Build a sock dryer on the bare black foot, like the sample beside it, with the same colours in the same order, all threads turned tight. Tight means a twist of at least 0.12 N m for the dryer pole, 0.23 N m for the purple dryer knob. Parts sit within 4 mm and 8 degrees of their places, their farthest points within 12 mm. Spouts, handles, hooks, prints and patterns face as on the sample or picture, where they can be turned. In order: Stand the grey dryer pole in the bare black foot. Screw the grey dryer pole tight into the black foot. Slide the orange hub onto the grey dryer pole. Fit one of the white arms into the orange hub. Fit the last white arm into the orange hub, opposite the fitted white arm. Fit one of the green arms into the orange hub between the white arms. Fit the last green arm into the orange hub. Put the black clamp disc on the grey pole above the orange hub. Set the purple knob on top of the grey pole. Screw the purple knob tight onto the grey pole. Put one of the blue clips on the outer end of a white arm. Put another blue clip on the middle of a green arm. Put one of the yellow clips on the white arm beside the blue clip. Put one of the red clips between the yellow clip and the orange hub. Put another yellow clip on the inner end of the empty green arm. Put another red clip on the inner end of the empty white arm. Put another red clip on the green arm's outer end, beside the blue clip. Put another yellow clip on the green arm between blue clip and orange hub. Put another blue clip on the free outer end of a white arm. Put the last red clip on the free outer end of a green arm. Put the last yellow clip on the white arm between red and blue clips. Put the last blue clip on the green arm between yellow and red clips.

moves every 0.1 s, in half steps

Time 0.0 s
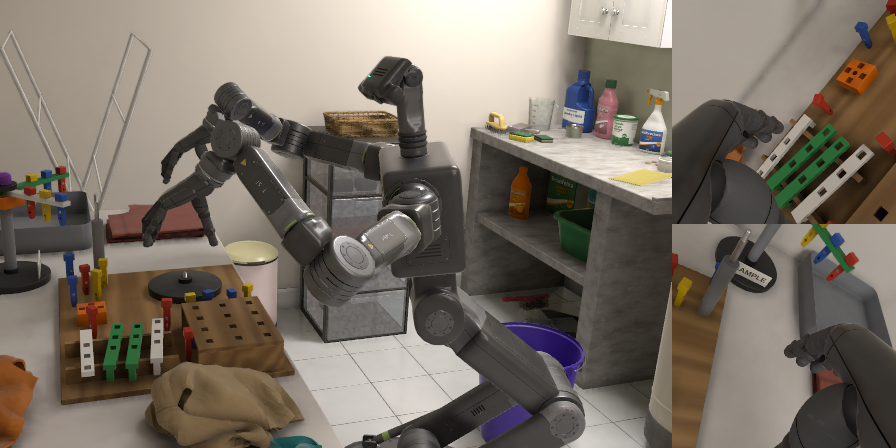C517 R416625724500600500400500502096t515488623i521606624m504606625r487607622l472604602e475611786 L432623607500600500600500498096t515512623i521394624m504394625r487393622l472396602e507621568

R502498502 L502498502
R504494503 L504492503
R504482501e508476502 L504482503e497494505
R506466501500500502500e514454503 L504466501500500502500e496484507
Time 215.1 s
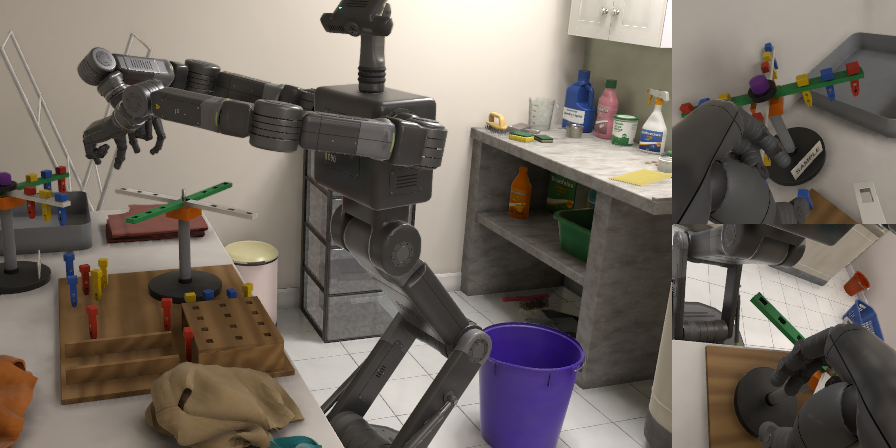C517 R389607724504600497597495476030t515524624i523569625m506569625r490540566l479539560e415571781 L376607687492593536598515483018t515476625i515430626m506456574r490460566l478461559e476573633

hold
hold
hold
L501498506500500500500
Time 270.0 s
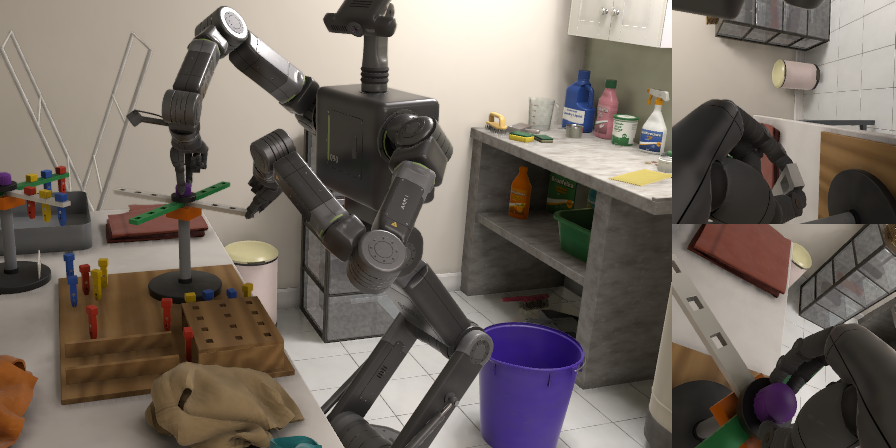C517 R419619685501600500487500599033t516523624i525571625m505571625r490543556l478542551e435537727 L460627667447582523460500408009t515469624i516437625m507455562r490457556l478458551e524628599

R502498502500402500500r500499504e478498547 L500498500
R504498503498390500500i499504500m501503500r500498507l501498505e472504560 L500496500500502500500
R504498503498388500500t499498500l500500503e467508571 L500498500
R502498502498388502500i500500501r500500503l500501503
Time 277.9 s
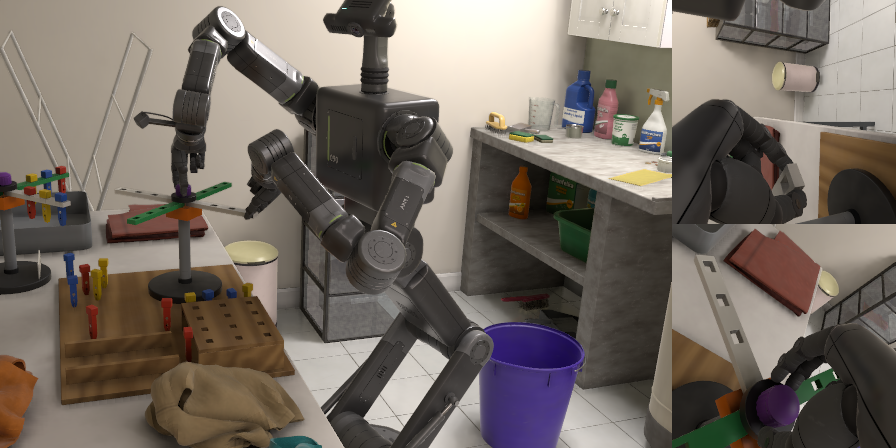C517 R418619685501600500464500593041t514519624i524575626m507575625r490542558l478541552e433537731 L460627667447582524459500409009t516469624i516437625m507455562r490457556l478458551e524628598

R504496503500388502500i499501500m500501500r500498506l500499503
R504498503498386500500l500500502
R502498502498388500500r500499505l500500502
R502498502500388500500r500500502e484498591
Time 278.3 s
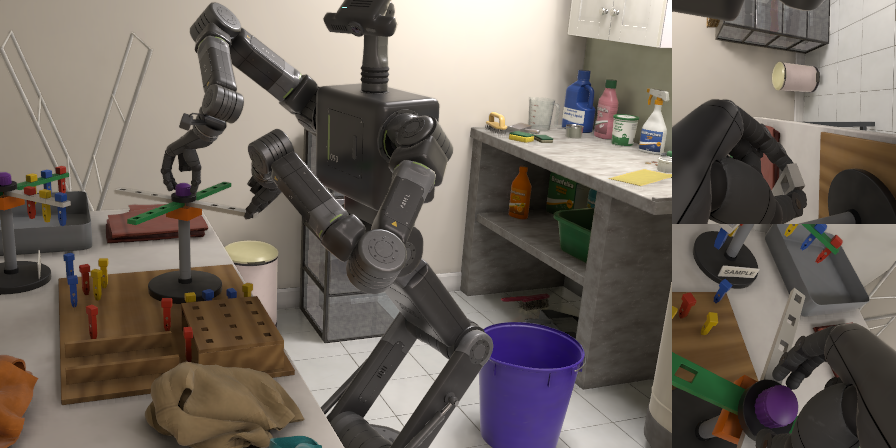C517 R418619685501600500408501540044t515517624i523576626m507576625r490540564l478540557e429536745 L460627667447582524459500409009t516469624i516437625m507455562r490457556l478458551e524628599

R502498502500386502500r500500502l500500502
R502498502500386502500e479520612
R501498504498386500500
R501498504498390500500l501499501e485542613
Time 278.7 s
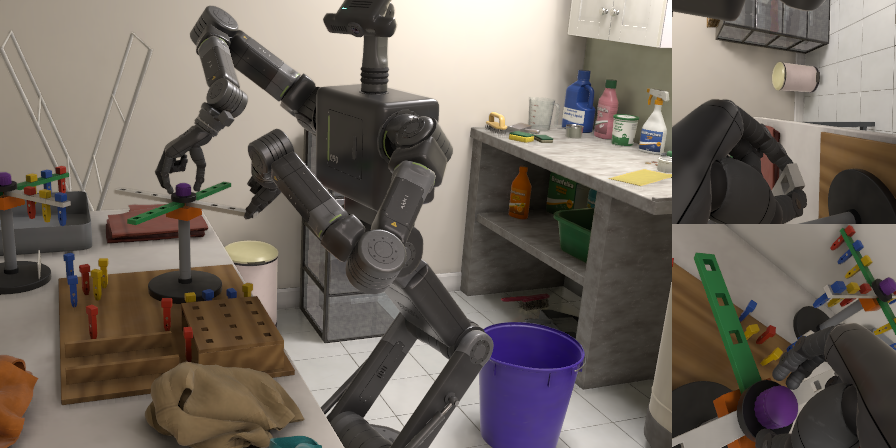C517 R419619685501600501408501461044t515517624i523576626m507576625r490540566l478540559e425540766 L460627667447582524459500409009t516469624i516437625m507455562r490457556l478458551e524628598

R499498504500398500500
R500498502500408500500
R498498502498416500500
R498498500498420500500
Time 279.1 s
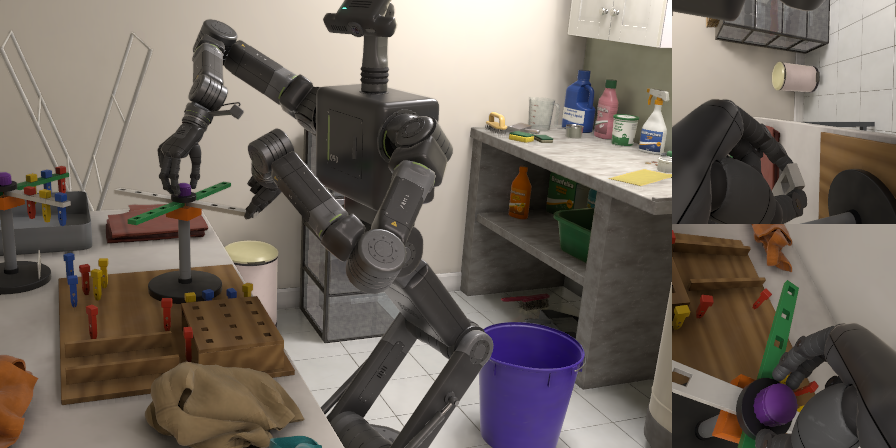C517 R419619686500600501452501412044t515517624i523576626m507576625r490540566l479539559e423549782 L460627667447582524459500409009t516469624i516437625m507455562r490457556l478458551e524628598

R498498500500420500500e479568532
R500498502500420500500
R499500504500420500500
R500498500498416500500
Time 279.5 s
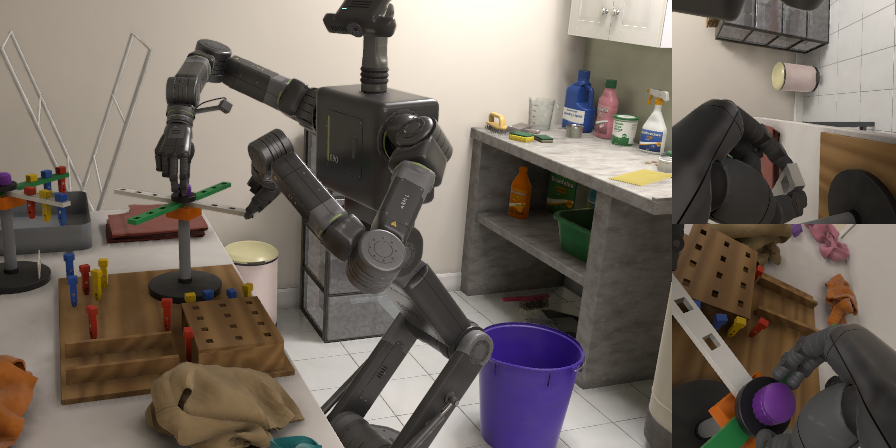C517 R418619686500600501498501400044t515517624i523576626m507576625r490540566l479539559e419561786 L460627667448582524459500409009t516469624i516437625m507455562r490457556l478458551e524628598

R502498500500408500500
R502498500500398500500e475534444
R502498498500390500500
R502498498498388500500
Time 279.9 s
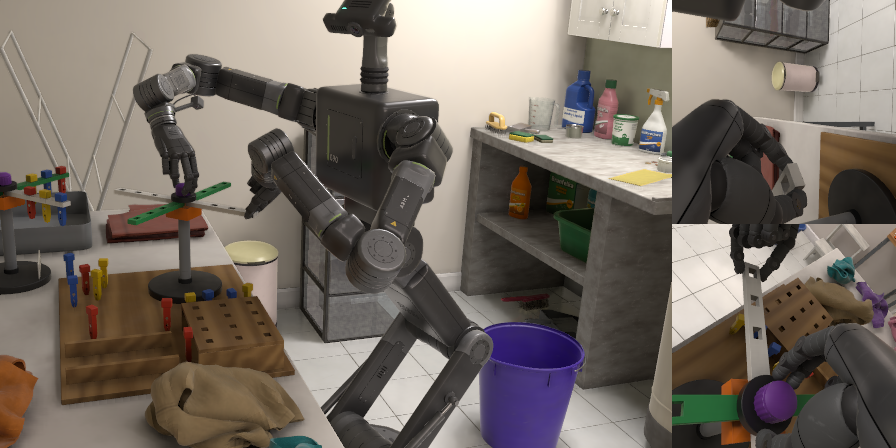C517 R418619686500600501567501426044t515517624i523576626m507576625r490540566l479539559e414569776 L460627667447582524459500409009t516469624i516437625m507455562r490457556l478458551e524628598

R502500498498386500500e483516401
R500498498500386502500
R502498498500386502500
R502498500500386502500e505502397
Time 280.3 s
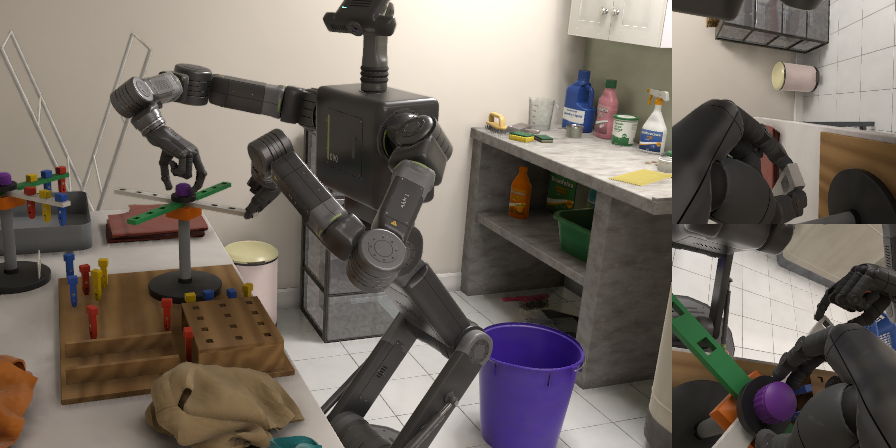C517 R418619685500600499600500496044t515517624i523576626m507576625r490540566l479539559e412572756 L460627667447582524459500409009t516469624i516437625m507455562r490457556l478458551e524628599

R502498500502418500500
R502498502502460502500
hold
hold
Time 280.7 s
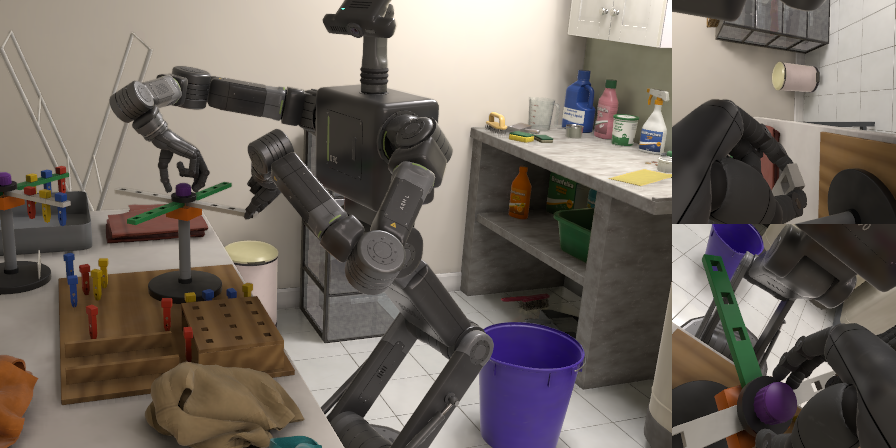C517 R418619685500600500594500534044t515517624i523576626m507576625r490540566l479539559e413572747 L460627667447582524459500409009t516469624i516437625m507455562r490457556l478458551e524628598

hold
hold
Rt500504500i500495500m500496500
R502498500500502500500t500505500i500494500m500495500
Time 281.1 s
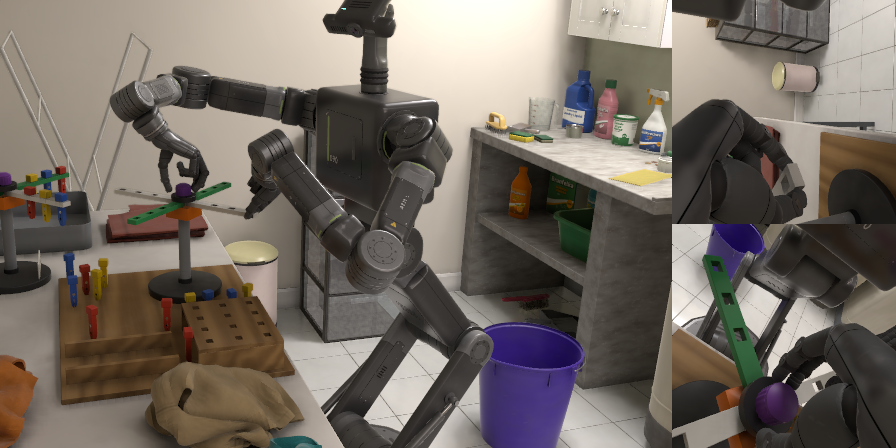C517 R418619685500600500594501533039t515519624i523573626m507574625r490540566l479539559e413572747 L460627667447582524459500409009t516469624i516437625m507455562r490457556l478458551e524628598

R502498500500504500500i500493499m500495500
R502498500500506500500t500504500i500493499m500495500
R502498502500510500500t500504500i500498500m500499500
R500498502500520500500t500504500
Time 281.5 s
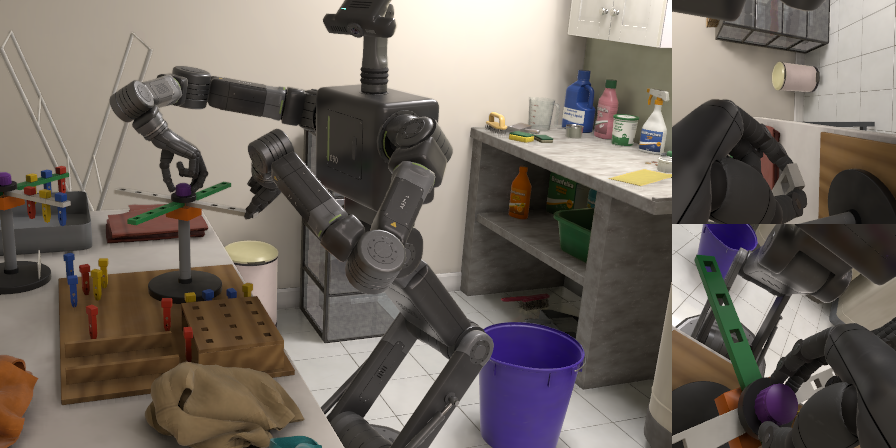C517 R418619685500600500596500529031t515524624i524569626m507571626r490540566l479539559e412572748 L460627667447582524459500409009t516469624i516437625m507455562r490457556l478458551e524628598

R500498500500538500500t500504500
R502498500500560500500t500504500e496494548
R502498502500584500500t500504500
R502498502500602500500t500506499i499494499m500495499r500500499
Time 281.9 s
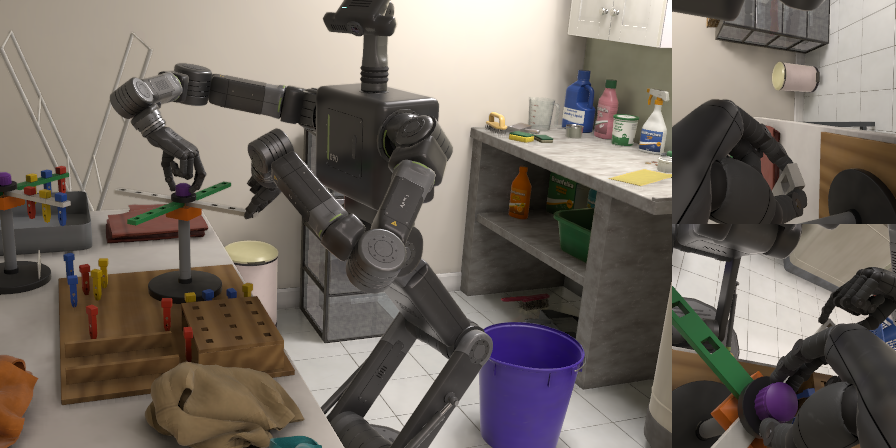C517 R418619686500600501598501481029t515527625i524570626m507572626r490540566l479539559e412572758 L460627667447582524459500409009t516469624i516437625m507455562r490457556l478458551e524628599

R502498502500610500500t501513496i499490497m499492497r500500497l500500498e508492604
R502498502500612500500t502519494i498487497m499489496
R502498500500612500500r500500497l501500497e522476594
R502498500498610500500i498488497m500491497r500500497
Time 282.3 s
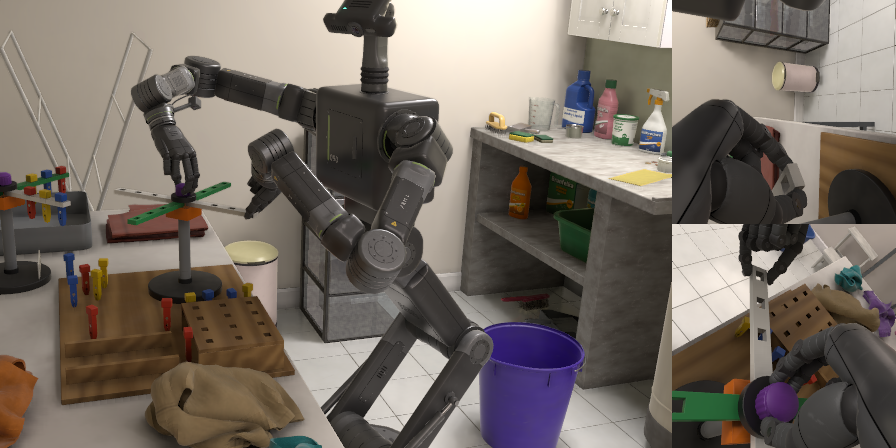C517 R418619686500600501556501417026t515528624i524569626m506570625r490540563l479539557e414569777 L460627667448582524459500409009t516469624i516437625m507455562r490457556l478458551e524628598

R502496500498600502500r500500497l501501498e530452563
R502496498500590500500r500500497l500500498
R502498498500584500500e527438518
R500498498500580500500t501516495i498489497m500492498r500500497l500500498
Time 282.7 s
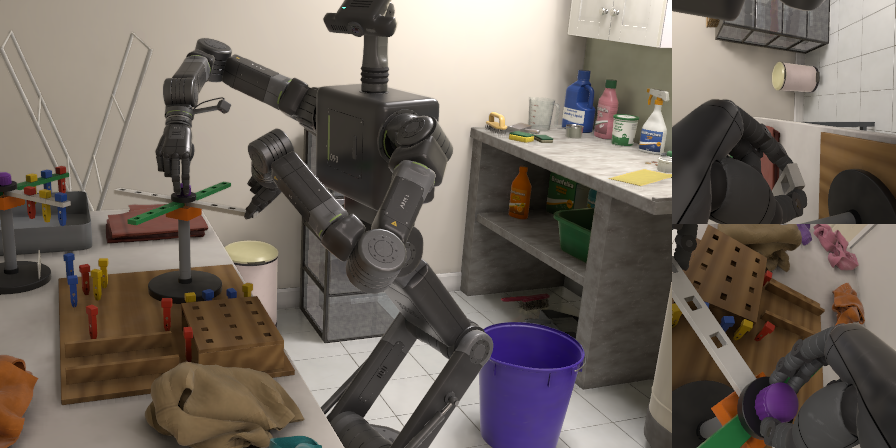C517 R419619686501600501497501400026t515528624i524569626m506570625r491540560l479539554e420559786 L460627667447582524459500409009t516469624i516437625m507455562r490457556l478458551e524628599

R502498500500578500500t501512497i499492498m500495499l500501498
R502498500500578500500r500501498l500501498e504480489
R500498500500582500500e488512479
R500498498500586502500m500494498r499501499l500501499e477522463 Lt500490497i501512496
